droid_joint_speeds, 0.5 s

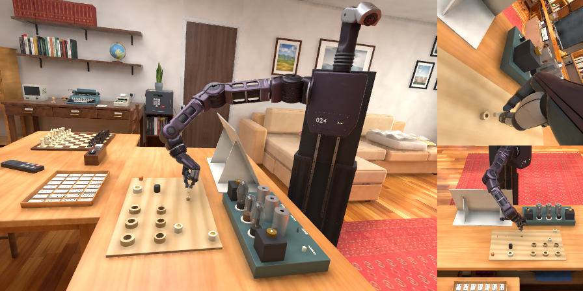R joints 71 71 -106 64 141 -69 -142, 416 -416 869, 25 8 -96, -32 95 -1, 0, tips 13 32 105, 13 47 106, 5 36 60, -8 34 53, -18 34 48. Torso joints 724. Base. Camera 1074 27 1259, -85 -44 -28, -48 88 8

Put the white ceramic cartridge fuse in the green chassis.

[0.27, 0.24, 0.09, 0.80, -0.41, -0.19, 0.29, 1.00, 0.000, 0.000, 0.000, 0.000, 0.000, 0.000, 0.000, 0.000, 0.000, 0.000, 0.000, 0.000, 0.000, 0.000, 0.000, 0.000, 0.000, 0.000, 0.000]
